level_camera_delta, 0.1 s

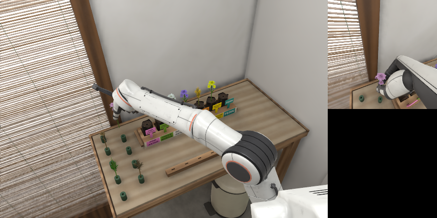R -254 751 782, -47 88 7, 27 7 96, 0, tips 22 53 177, 24 72 178, 9 64 89, -15 61 79, -31 59 72. Base. Camera 918, -5 68 73, 100 8 0

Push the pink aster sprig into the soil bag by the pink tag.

R516497501499518498500t501512496i500496498m500500500r500500500l501500500 B500500500
